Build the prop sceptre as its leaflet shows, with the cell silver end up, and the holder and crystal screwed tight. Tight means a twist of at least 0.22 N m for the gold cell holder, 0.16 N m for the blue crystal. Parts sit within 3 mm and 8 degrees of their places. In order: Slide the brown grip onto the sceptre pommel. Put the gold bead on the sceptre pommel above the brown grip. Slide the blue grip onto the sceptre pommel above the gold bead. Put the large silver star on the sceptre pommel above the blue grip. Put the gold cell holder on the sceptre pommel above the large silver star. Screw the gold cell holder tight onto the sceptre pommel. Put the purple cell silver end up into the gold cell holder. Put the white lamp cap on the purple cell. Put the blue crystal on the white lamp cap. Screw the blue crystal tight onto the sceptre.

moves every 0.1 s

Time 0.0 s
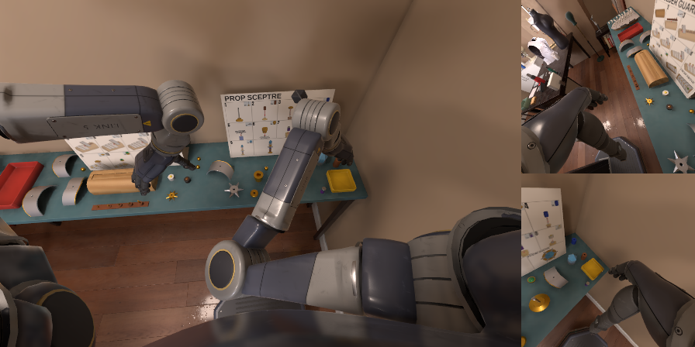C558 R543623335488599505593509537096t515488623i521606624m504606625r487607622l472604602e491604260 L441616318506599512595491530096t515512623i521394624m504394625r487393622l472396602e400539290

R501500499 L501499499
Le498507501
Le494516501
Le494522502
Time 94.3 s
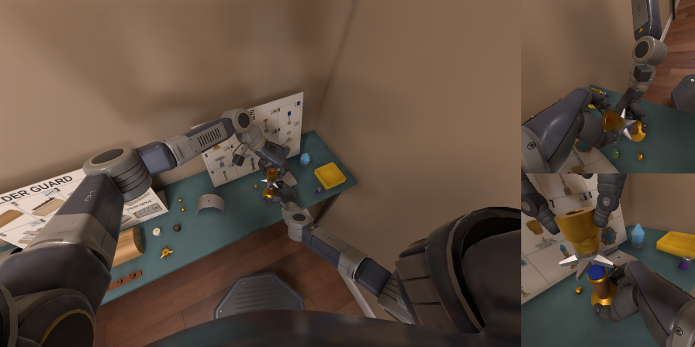C558 R511693344439569539553498585028t521518625i518577625m507545563r490542556l478542551e577631250 L510656345500600500404500528033t515479624i524430625m506431626r490458556l478458551e431591304

L500500500500535499500t500488498i500507499
L500500500500523500500t500486497m500507498
Lt500485497i499507498
L499500500500502500500t499489498i499505499m500505499
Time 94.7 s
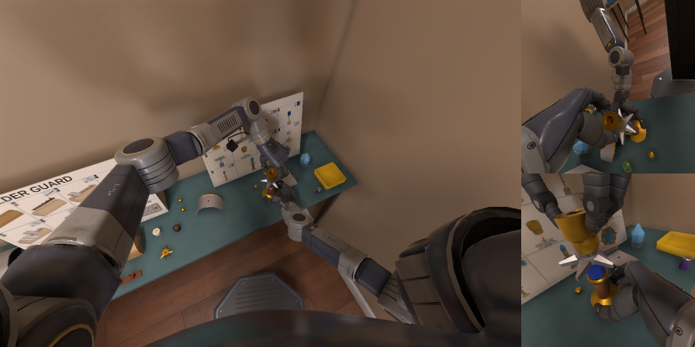C558 R510693344439569539553498585028t521518625i518577625m507545563r490542556l478542551e577631249 L510656345500600499419501559033t516479624i524431626m506431625r490457556l478458551e444588306

L499500500
Lt499490498
Lt500495499i500502499m500502499
L500500500500499500500t501500500i500500499m499500500
L499500500500494500500t500501500i500498500m500498500
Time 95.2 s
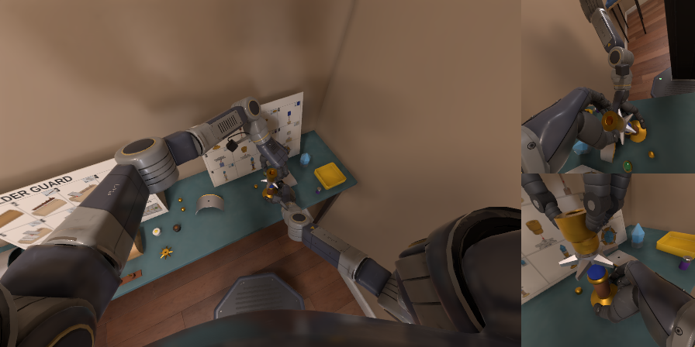C558 R511693344439569539553498585028t521518625i518577625m507545563r490542556l478542551e577631249 L510656345501600499419501559035t516480624i524430625m506430626r490457556l478458551e444589306

L499500500500486500500t500502500i500497500m500497500
L499501500500473501500t500503500i500496500m500496500e465506494
L499501500500460501500t500505500i500495500m500494500r500501502l500501502
L499500500500455500500t500502500i500496500r500501504l500501503e455505487
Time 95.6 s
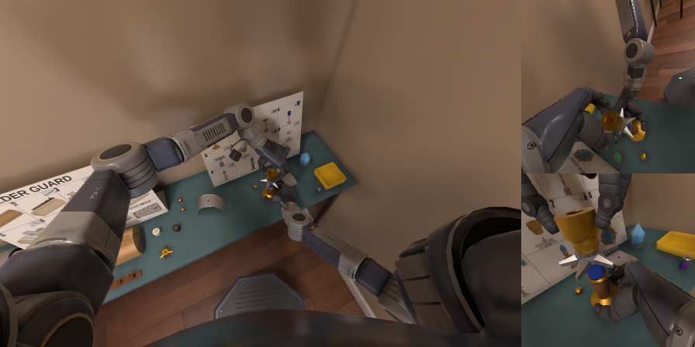C558 R510693344439569539553498585028t521518625i518577625m507545563r490542556l478542551e577631249 L509656345499600500403499524043t515483624i524426625m506426626r490457556l478458551e430591304

L500499500500459499500r500503505l501502505
L500500500500462499500r500501506l500501503e475492495
L500500500500464500500r500500504l501502503e483492497
L501500499500466500500r500500504l501501503e490506493
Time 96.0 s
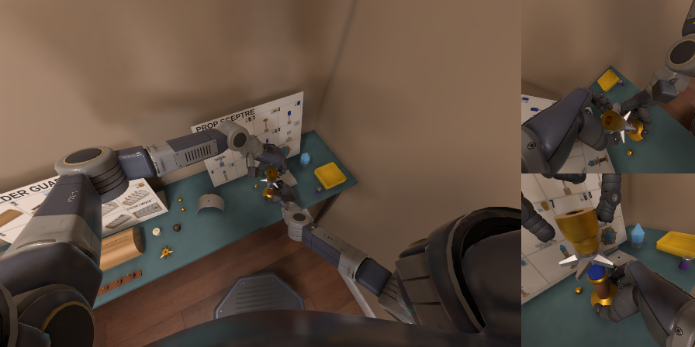C558 R511693344439569539553498585028t521518625i518577625m507545563r490542556l478542551e578631250 L509656345499600500406499466046t515484624i524423625m506423626r490459563l478460556e419589301

L501500499500466499500l501501503e498525486
L500500501500463500500e505535483
L499500502500460500500r500500501l500500501
L499501502500457500500
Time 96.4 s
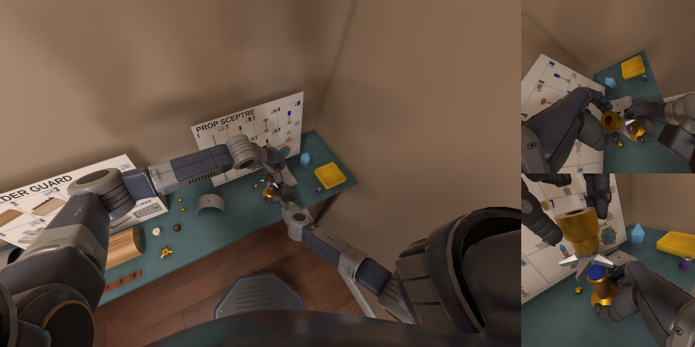C558 R511693345439569539553498585028t521518625i518577625m507545563r490542556l478542551e578631250 L510655345501600499437500422046t515484624i524423625m506423626r490460566l479461559e420601295

L500501502500453501500
L500501501500449501500e539513502
L499501500500448501500
L498501500499448501500e549502506
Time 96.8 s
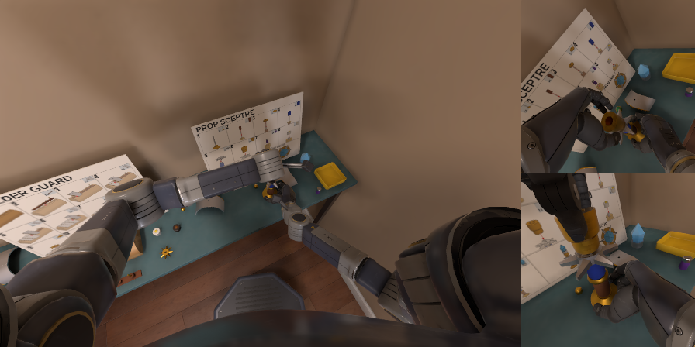C558 R511693344439569539553498585028t521518625i518577625m507545563r490542556l478542551e577631250 L510655345502600500506500400046t515484624i524423625m506423626r490460566l479461559e435608294

L498502500499448502500e552495508
L499501500499452502500e549490508
L499501499499461501500
L499500499499473501500
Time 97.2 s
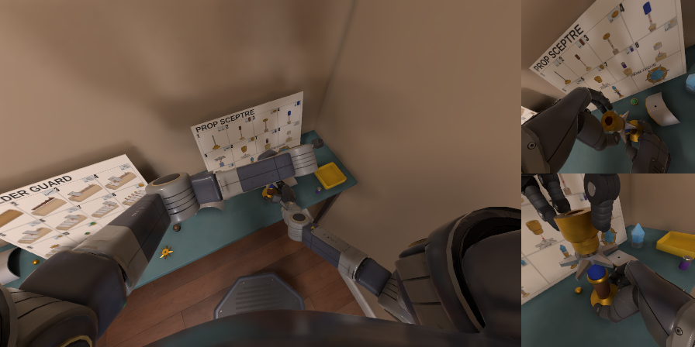C558 R510693344439569539553498585028t521518625i518577625m507545563r490542556l478542551e577631250 L509656345501600500568499427046t515484624i524423625m506423626r490460566l479461559e454605297

L499500499500486501500
hold
hold
hold
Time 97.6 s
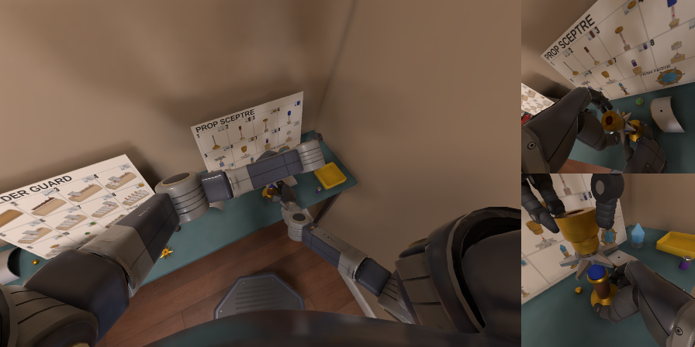C558 R510693344439569539553498585028t521518625i518577625m507545563r490542556l478542551e577631250 L509655345500600500577500436046t515484624i524423625m506423626r490460566l479461559e458604297

hold
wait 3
Lt500495500i500505500m500506499
L499500500499501500500
Lt500495500i500505500m500505500
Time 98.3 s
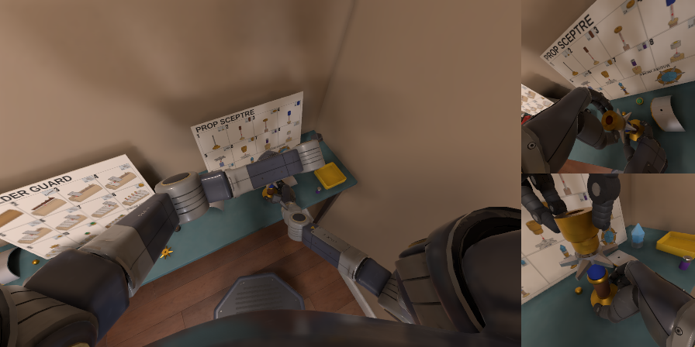C558 R510693344439569539553498585028t521518625i518577625m507545563r490542556l478542551e577631250 L509655345500600499576500435037t515480624i524428625m506428625r490460566l479461559e458604297

L499500500500501500500t500496500i500504500m500504500
L499500500500502500500t500499500i500505500m500504500
L499501500500503500500t500501500i500499500m500502500
L500501500500509500500t500494499i499502499m500502499r500500499
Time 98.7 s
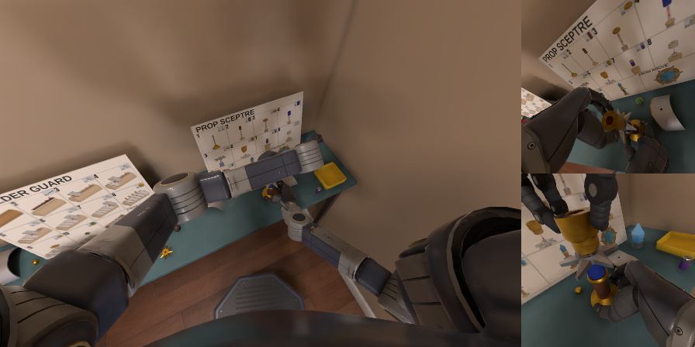C558 R510693344439569539553498585028t521518625i518577625m507545563r490542556l478542551e577631250 L509656345500600500573500432036t516480625i524428625m506430625r490460566l479461559e457605297

L500500500500518500500t500488498i499504499m500503499r500500497l500499498
L500500501500532499500t500485497i499508499m500506498l501500497e467504500
L500500501500544499500m500507498r500500497l501500497
L500500500500550499500t501486497i499508499m500508498r500500497l501499498e450501497
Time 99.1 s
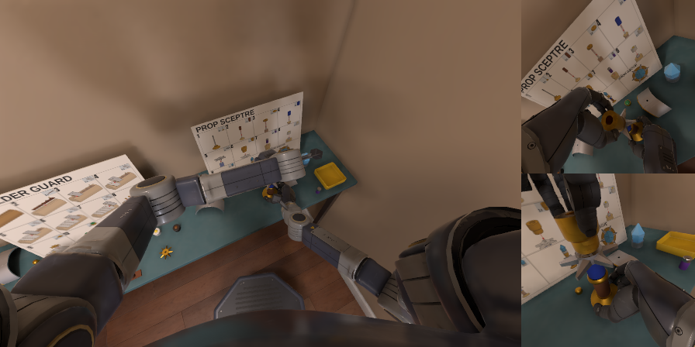C558 R511693345439569539553498585028t521518625i518577625m507545563r490542556l478542551e577631250 L509656345500600500528500404033t515478624i524429626m506431625r490460562l479461556e444607296

L500500500500551499500i499508498r500500497l500500498
L500500500500551500500r500500497l500500498e454493495
L501501500500550500500r500500497l500500498
L501500499500547499500e468482501
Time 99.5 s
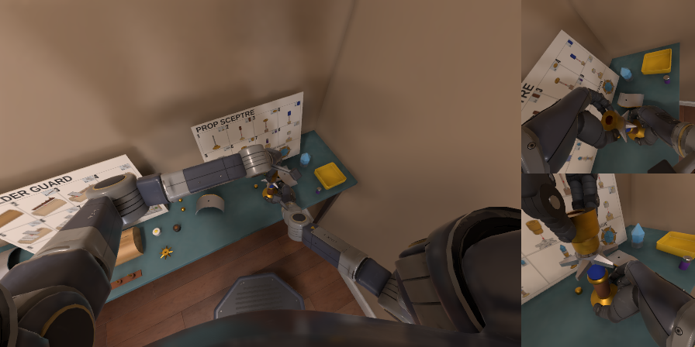C558 R511693344439569539553498585028t521518625i518577625m507545563r490542556l478542551e577631250 L509656345499600500455499411032t515478624i524430625m506431625r490460559l479460554e425604295

L501500499499545499500r500499498l500499498
L500501499499541499500
L500501499500537499500
L500500499500536500500r499499499l500499499
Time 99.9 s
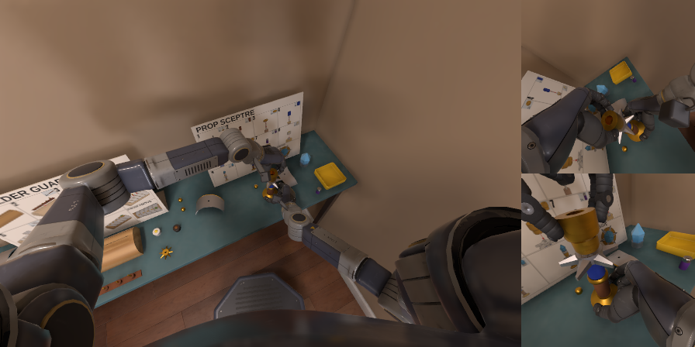C558 R511693344439569539553498585028t521518625i518577625m507545563r490542556l478542551e577631249 L509656345500600500412500452032t515477624i524429625m506431625r491459557l479459552e418595297

L500500499500536500500
L500501499500537500500
L500501499499539500500r500499499
L500501499499544500500
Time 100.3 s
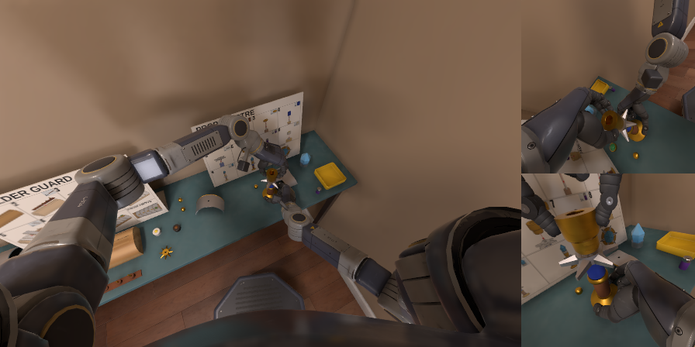C558 R511693344439569539553498585028t521518625i518577625m507545563r490542556l478542551e577631249 L509656345500600500400500507032t515478624i524430625m506431625r490458556l478458551e424595300

L500501499500548500500e544489517
L500500499500542500500
L500500499500531500500
L500500498500517500500
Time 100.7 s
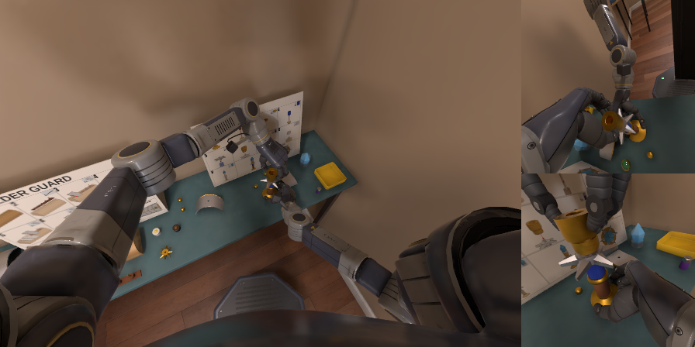C558 R510693344439569539552499585029t521517625i518577625m507545563r490542556l478542551e577631249 L509656344500600500419500558033t515478624i524430625m506432625r490458556l478459551e442590305

L500500499500506500500
L499500499
hold
Lt501488498i500505499m500504498
Lt500496500i500502500m500502500
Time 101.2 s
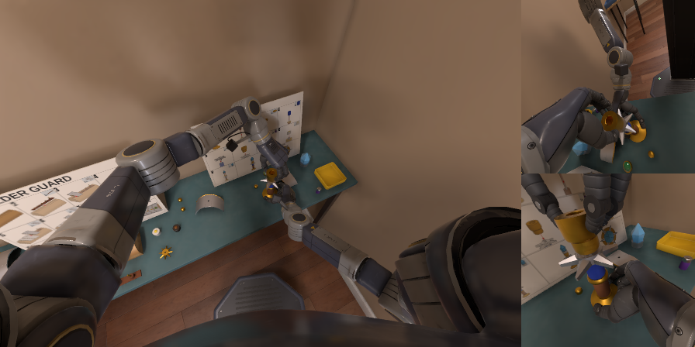C558 R510693344439569539552499585029t521517625i518577625m507545563r490542556l478542551e577631249 L510656344500600500420500560033t515479624i524430625m506432625r490458556l478459551e444589306

L499500499500498500500t500501500i500499500m500499500
L499500499500490500500t500502500i500498500m500498500
L499500500500481500500t501503500i500496500m500496500
L499501501500468500500t501503500i500495500m500496500e461508490
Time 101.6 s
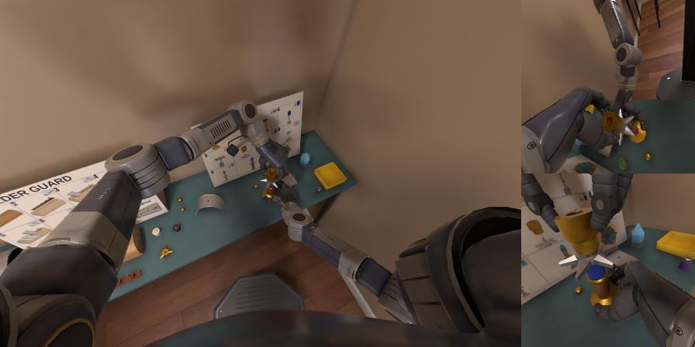C558 R510693344439569539552499585028t521517625i518577625m507545563r490542556l478542551e577631249 L509656344500600499412500548038t514482625i524428625m506429625r490458556l478459551e438591305

L499501501500456500500t501503500i500495500m500494500r500500503l500501501
L499500500500455500500t500501500r500501504l501502505
L500499500501458500500m501497500r500500505l500501504
L500500500500460500500r500501504l500501503
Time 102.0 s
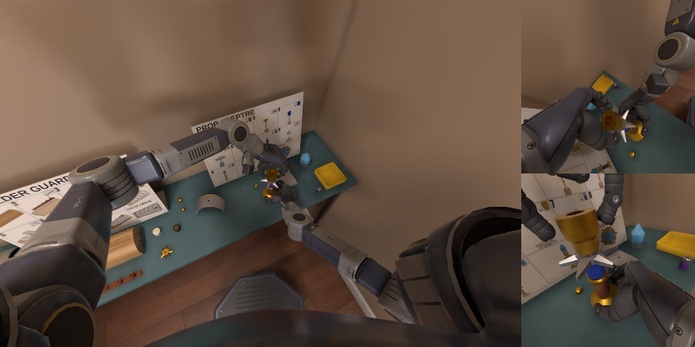C558 R511693345439569539553498585028t521518625i518577625m507545563r490542556l478542551e578631250 L510656345499600500402499479046t515484625i524423625m506423625r490458561l478460555e422594299

L500500499500462499500r500500503l500500502e487513487
L500500500500462500500e496523485
L500500501500461500500r500500502l501500502
L500499502500460500500r500500502
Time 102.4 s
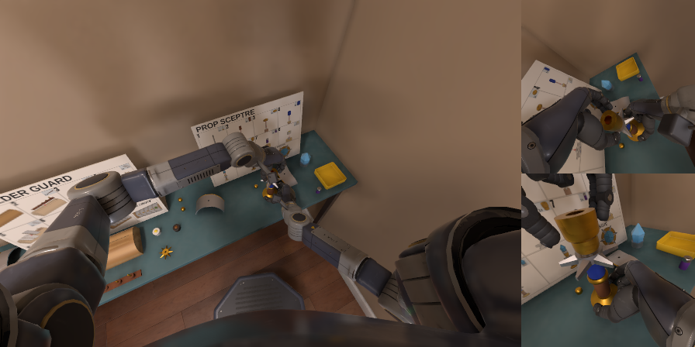C558 R511693345439569539553498585028t521518625i518577625m507545563r490542556l478542551e578631250 L509656345500600500430500429046t515484625i524423625m507423625r490459564l479461558e419601294

L500500501500458500500l500500502
L500501501500453501500r500501501
L499501501499449501500r500501501e537513501
L499501501499448501500
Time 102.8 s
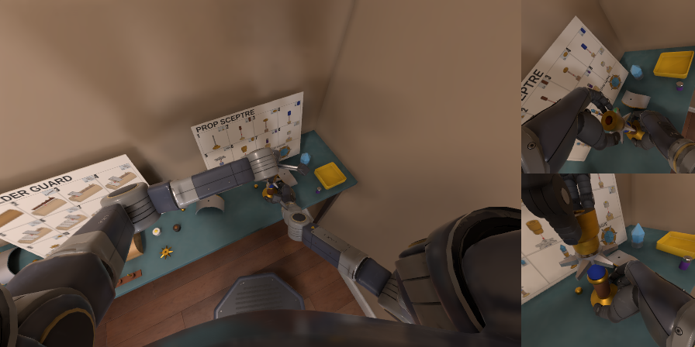C558 R511693345439569539552498585028t521518625i518577625m507545563r490542556l478542551e577631250 L509655345501600499493500400046t515484625i524423625m507423625r490459565l478460559e430609292

L498501501500448501500
L498502499500448502500e550497507
R500512499 L499502499499451502500e548488510
L499501499499460501500
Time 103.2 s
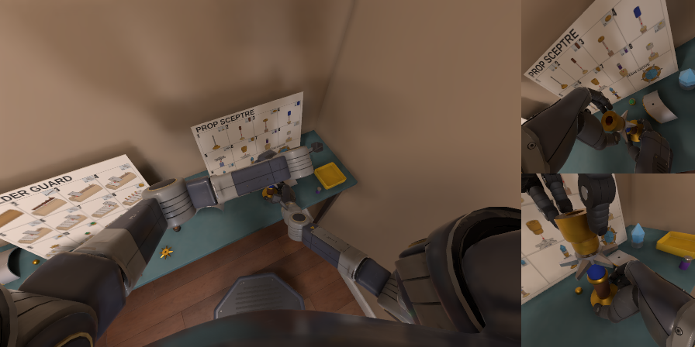C558 R510693345439569539553498585029t521517625i518577625m507545563r490542556l478542551e577631250 L509656345501600500562500421046t515484625i524423625m507423625r490459566l478460559e450608295

L499500499499472501500
L499500499499486501500
hold
hold
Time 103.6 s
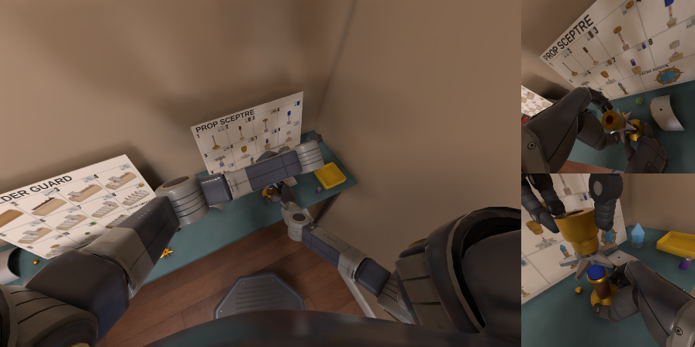C558 R510693345439569539553498585028t522517625i518577625m507545563r490542556l478542551e577631250 L509656345500600500575500434046t515484625i524423625m507423625r490459566l478460559e458606296

L498501501t500498500i500501500m500502500
L498501502t500494500i500505500m500505500
Lm500505500
Lt500495500i500505500m500505500
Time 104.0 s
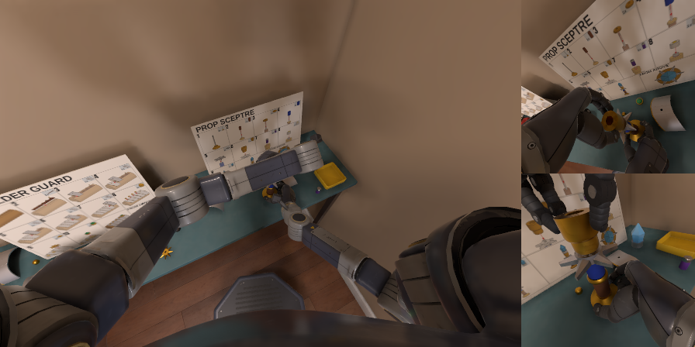C558 R510693345439569539552498585028t522517625i518577625m507545563r490542556l478542551e577631250 L509656345500600500575500434037t515480625i524428625m507428625r490459566l478460559e457606296

L500500501500502500500t500500499i500505500m500505500
L499500501500504500500i500505500m500505500
L499501501500509500500t500497500i499500500m500501500
L500501500500517500500t500490499i499501500m500502499r500500499e482502501
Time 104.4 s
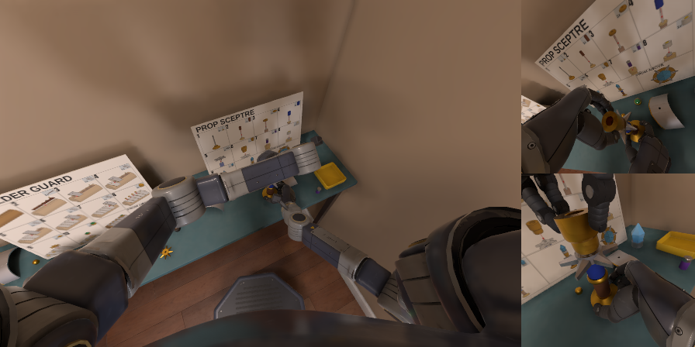C558 R510693345439569539553498585029t522517625i518577625m507545563r490542556l478542551e577631250 L509656345500600500568500426035t515481625i524430626m506430626r490459566l478460559e456607296

L500500500500532499500t500485498i499503499m500504498r500500497l501500498
L499501501500544499500t500484496i500506498m500507497
L499501501500549500500t500487497r500500497l501499497e451503495
L499500501500551500500t500486497r500500497
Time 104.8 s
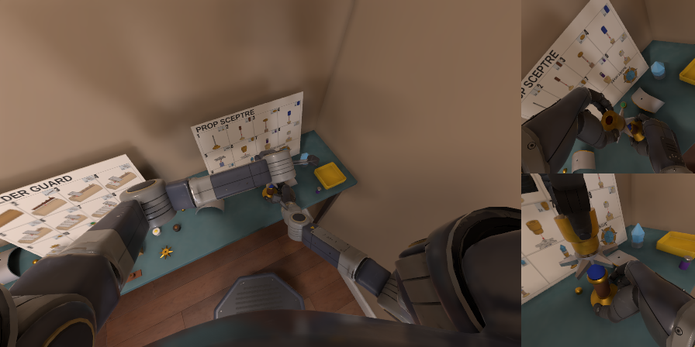C558 R510693345439569539553498585028t522518625i518577625m507545563r490542556l478542551e577631250 L509656345500600500518500402033t516478624i524430625m507430625r490460563l479460557e439608295

L500500501500551500500i499506499l500500498e455493495
L500500500500550499500r500500497l500500498
L500500500500547499500l500500498e467483502
L500500500500544499500
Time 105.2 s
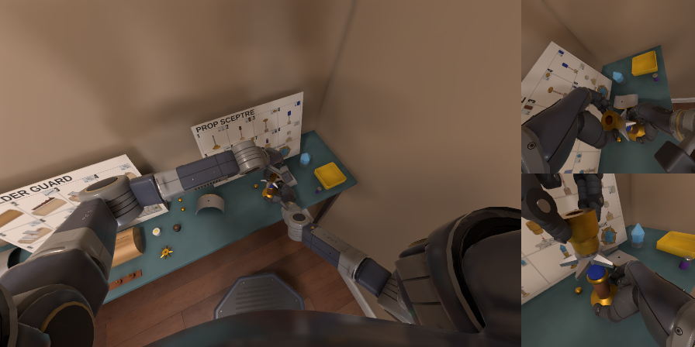C558 R511693345439569539553498585029t522517625i518577625m507545563r490542556l478542551e577631250 L509656345500600500447500415033t516477624i524430625m507429625r490460559l479460554e422604294

L500500500499541499500r500499498l500499498
L500500501499538499500
L499500501500537500500
L499500500500537500500t500487497m499509497r499499498l500499498
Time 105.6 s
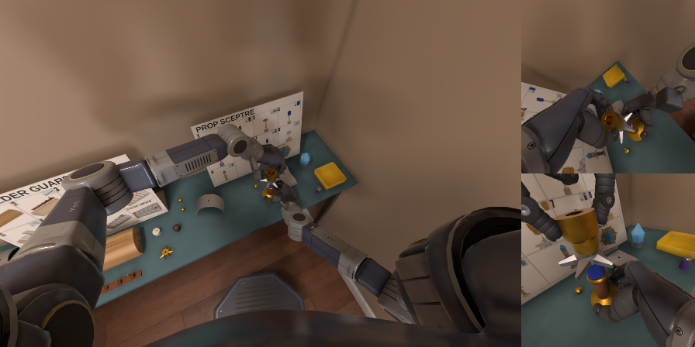C558 R510693345439569539553498585029t522517625i518577625m507545563r490542556l478542551e577631250 L509656345499600500409500460033t516477624i524430625m507429625r490459557l478459552e419596297

L500500500499538500500
L500500500499540500500
L499501500500545499500
L500500500500547499500e544486517
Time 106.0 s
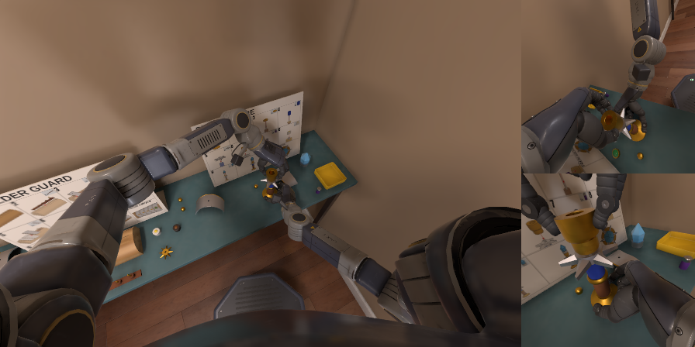C558 R510693345439569539553498585029t522517625i518577625m507545563r490542556l478542551e577631250 L509656345500600500404500528033t515477624i524430625m506429625r490458556l478458551e429595301

L500500500500540500500
L500500500500528500500t500488498m500508498r500499500
L500499500500514500500t499491498i500504499m501506498
L499499500500505500500
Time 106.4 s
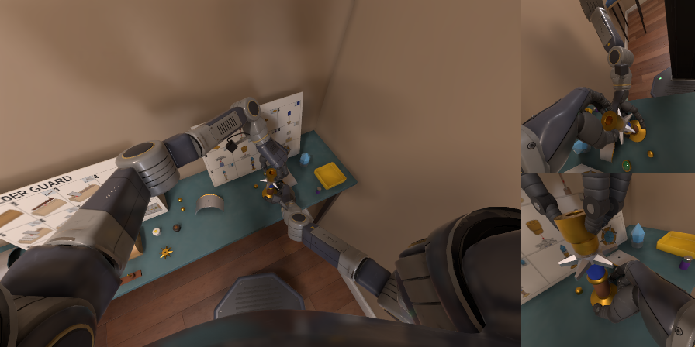C558 R510693344439569539553498585029t522517625i518577625m507545563r490542556l478542551e577631249 L509656345500600500420500559033t515478624i524430625m506430625r490457556l478458551e444590306

L499500500
hold
Lt500494499i500502500m500504499
L499500500500499500500t500498500i500501500m500501500
L499500500500496500500t500501500i500499500m500499500
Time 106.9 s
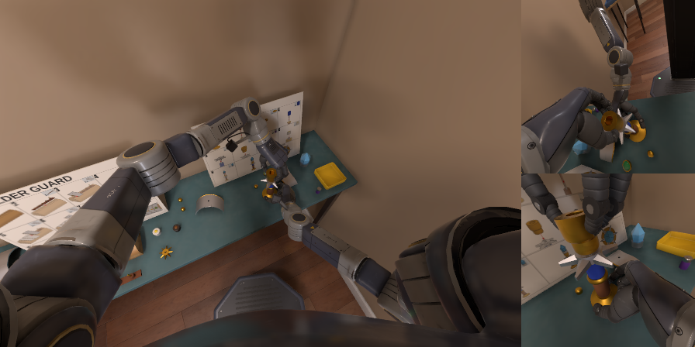C558 R510693344439569539552498585029t522517625i518577625m507545563r490542556l478542551e577631250 L509656345500600500420500559034t514479624i524430625m507429625r490457556l478458551e444590306

L499500500500489500500t500502500i500497500m500498500
L499500501500479500500t500503500i500496500m500496500
L499501501500465500500t500504500i500496500m500496500e460511489
L500500500500456500500t500503500i500496500m500496500r500501502l500501502
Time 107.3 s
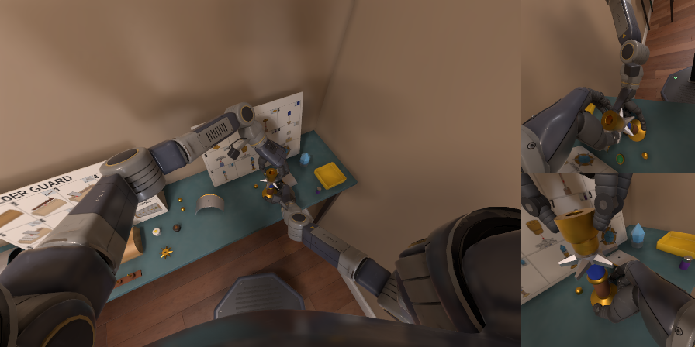C558 R510693344439569539552498585029t522517625i518577625m507545563r490542556l478542551e577631249 L509656345499600500405499531042t514482624i524426625m507425625r490457556l478458551e433594303

L500500499500456499500t501501500r500501504l500501503
L500500500500459500500r500503505l501502506e471502489
L500500500500461500500r500501506l501501503e480505490
L501500500500462500500e491520484
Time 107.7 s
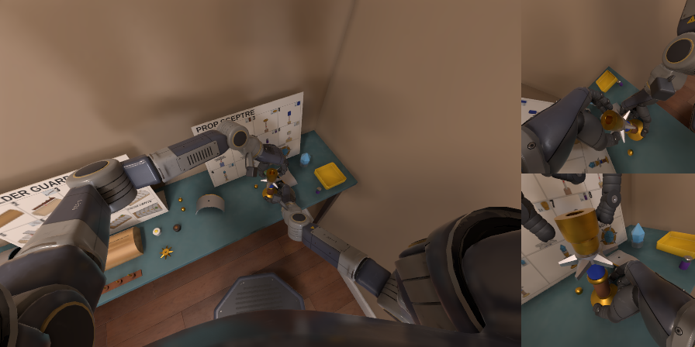C558 R511693345439569539553498585029t522517625i518577625m507545563r490542556l478542551e577631250 L509656345499600500405499469045t515483624i524424625m507423625r490460561l478460556e420596297

L501500500499461499500r500499503l500500502
L500500501500459500500r500500502e506521487
L499501501500458500500r500500502
L500501502500455500500l500500501
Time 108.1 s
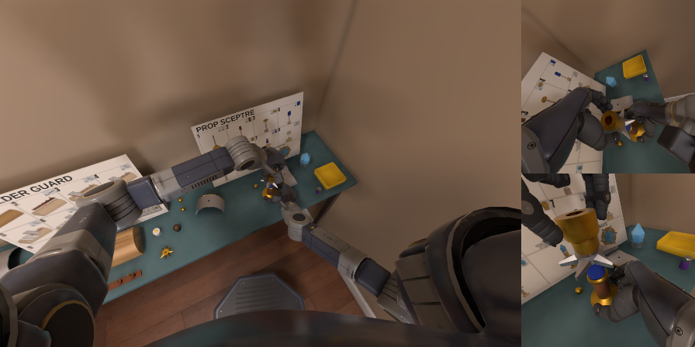C558 R511693345439569539553498585029t522517625i518577625m507545563r490542556l478542551e577631250 L509656345501600500439500420045t515483624i524423625m507423625r490459565l478460558e422607291

L500501502500452501500r500500501l500500501e532515499
L499501501500449501500
L498501501499448501500e544504507
L499502500499449501500
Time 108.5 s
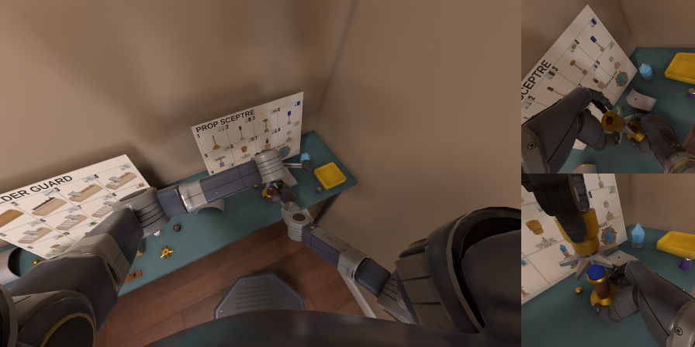C558 R510693345439569539553498585029t522517625i518577625m507545563r490542556l478542551e577631250 L509656345502600500500500400045t515483624i524423625m507423625r490459566l478460558e437612291

L499501501499449502500l501501501
L499502499499455502500e547490507
L499501499499464502500
L499501499499477501500
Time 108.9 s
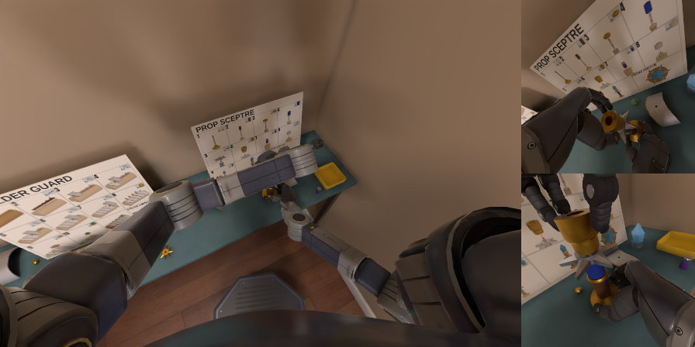C558 R510693345439569539552498585029t522517625i518577625m507545563r490542556l478542551e577631250 L509656345501600500568500427045t515483624i524423625m507423625r490460566l479461559e455609294

hold
L498500500500498500500
hold
Lt500499500i499501500m500501500
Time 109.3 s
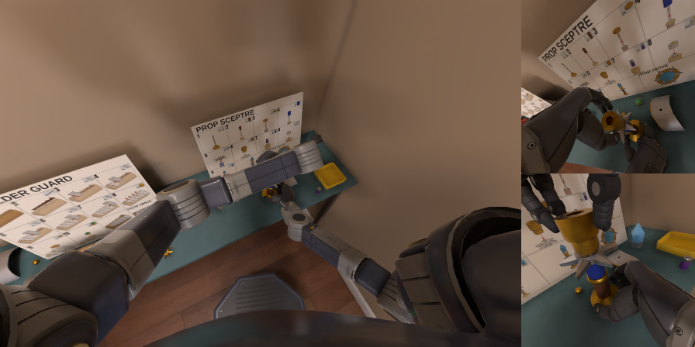C558 R510693345439569539553498585029t522517625i518577625m507545563r490542556l478542551e577631250 L509656345501600500574500433045t515483624i524423625m507423625r490460566l479461559e458608294

Lt500495500i499505500m500505500
Li500505500
L499501501t500495500i500505500m500505500
L499501501500501500500t500501500i500505500m500505500
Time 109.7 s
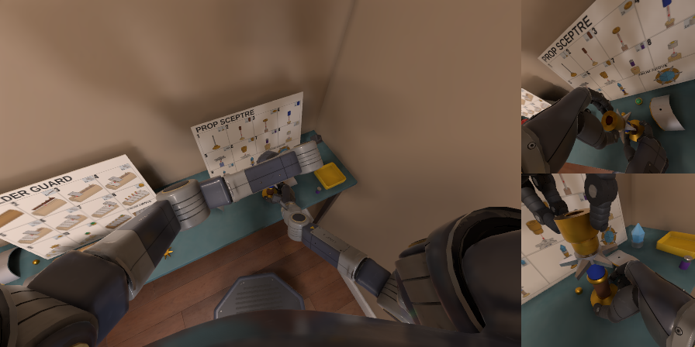C558 R510693345439569539553498585029t522517625i518577625m507545563r490542556l478542551e577631250 L509656345500600500574500433036t515480624i524429625m507429626r490460566l479461559e458608294

L499501501500502500500i500505500m500505500
L499501500500502500500t500499500i500501500m500501500
L500501500500507500500t500491499i500501500m500502499r500500499l500500499
L500501500500513500500t501485498i499503499m499504498r500500497l500500497
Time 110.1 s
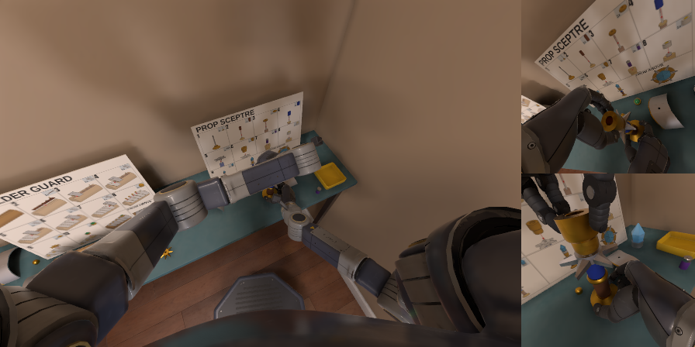C558 R510693345439569539553498585029t522517625i518577625m507545563r490542556l478542551e577631250 L509656345500600500568500427035t515480624i524430626m507430626r490460565l479461559e456609294

L499500500500525500500t501484496i499506498m499506497l501500497
L499500501500540500500t500485497i499507498r500500497e460507497
L499500501500548500500t500487497i499508498m500507498r500500497l501499498
L499500501500550500500t500485497i499508498m500508498l501499498e452503493
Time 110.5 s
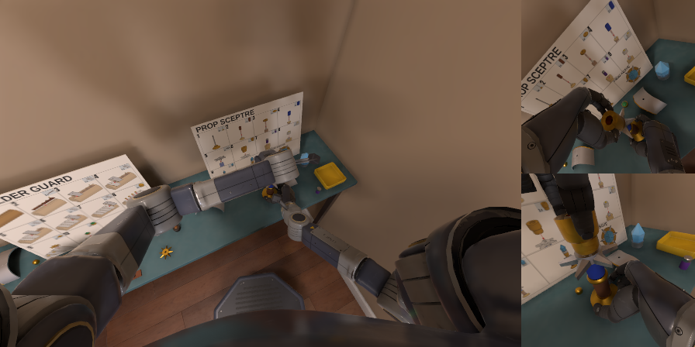C558 R510693345439569539553498585029t522517625i518577625m507545563r490542556l478542551e577631250 L509656345500600500515500401033t516478624i523430625m506431625r490460562l479460555e441611292

L500500501500551499500t499485497r500500497l500500498
L500500500500551499500l500500498e459492496
L500500500500549499500r500499497l500500498
L500500500500546500500
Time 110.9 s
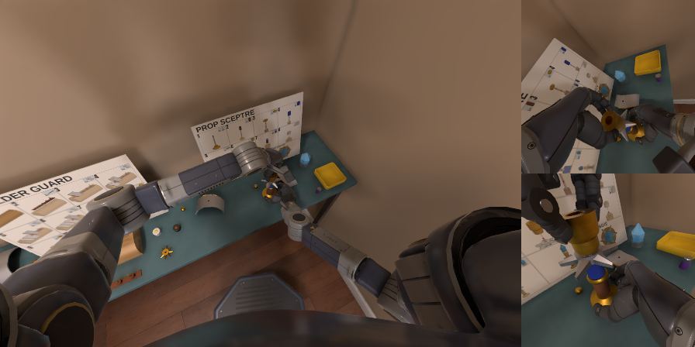C558 R511693345439569539553498585029t522517625i518577625m507545563r490542556l478542551e577631250 L509656345500600500444500417033t515478624i523430625m506431625r490459559l479460553e424608290

L500501500499543500500r500499498l500499498
L499501500499541499500
L499500500499539499500r500499498
L499500501499539499500
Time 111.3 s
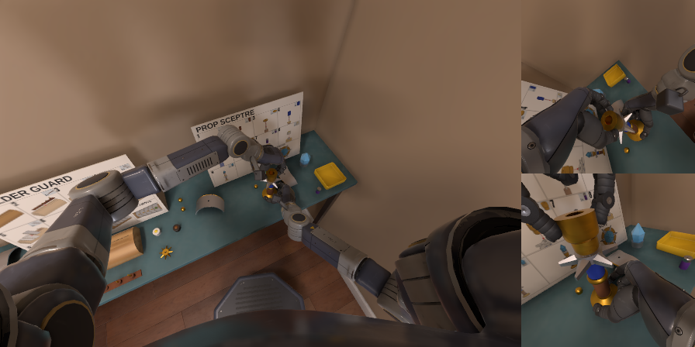C558 R510693345439569539553498585029t522517625i518577625m507545563r490542556l478542551e577631250 L509656345499600500409499458033t515478624i523430625m506430625r490459557l478459551e420601295

L499501501499540500500
L499500500500542500500
L499500500500546499500
L500501500499546499500e543482520
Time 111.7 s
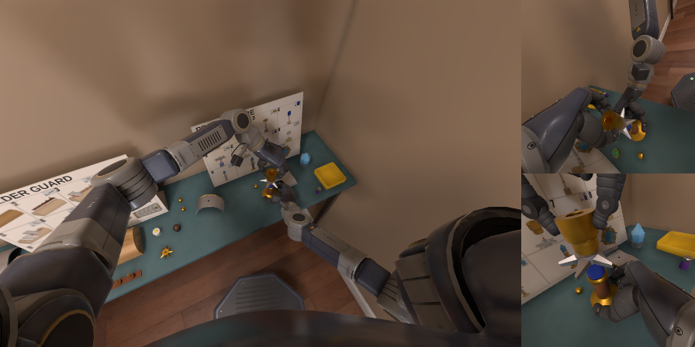C558 R510693345439569539553498585029t522517625i518577625m507545563r490542556l478542551e577631250 L509656345500600501404500529033t515478624i523430625m506430625r490458556l478459551e430598300

L500500500499539500500
L500500500499528500500
R501511498 L500500500499515500500t499487498r499499500l500499500
Lt499490498i500506499m501506498
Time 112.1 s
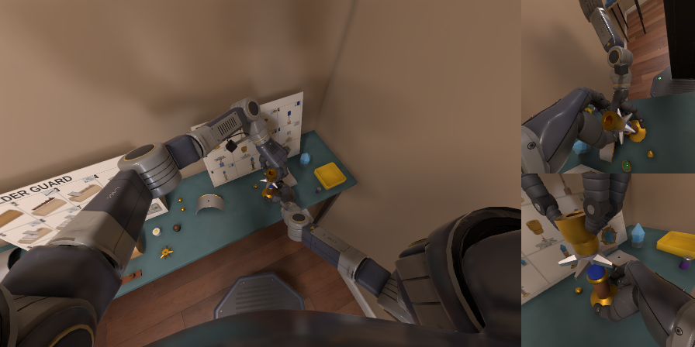C558 R510693344439569539553498585029t522517625i518577625m507545563r490542556l478542551e577631249 L509656345500600500420501559033t515478624i523430625m506431625r490458556l478459551e444591305

hold
hold
L500500500500499500500t500493499i499504499m500504499
L500500500500497500500t500498500i500501500m500501500
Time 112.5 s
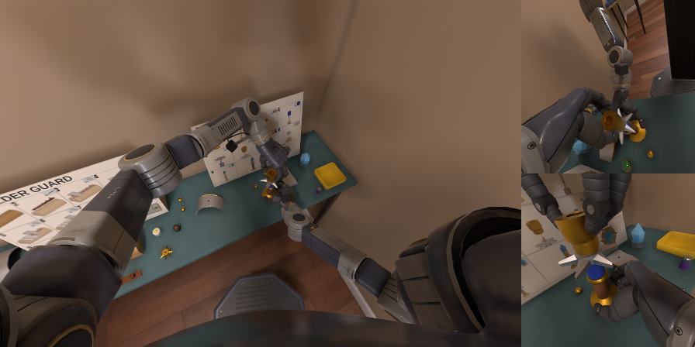C558 R510693344439569539553498585029t522517625i518577625m507545563r490542556l478542551e577631249 L509656345500600499420500559034t514479624i524430625m507430625r490457556l478458551e445591305

L499500500500491500500t500501500i500499500m500499500
L499500500500482500500t500502500i500497500m499498500
L499501500500468500500t501503500i500496500m499497500e462513489
L499500500500457500500t501505500i500495500m500494500r500501501l500501501
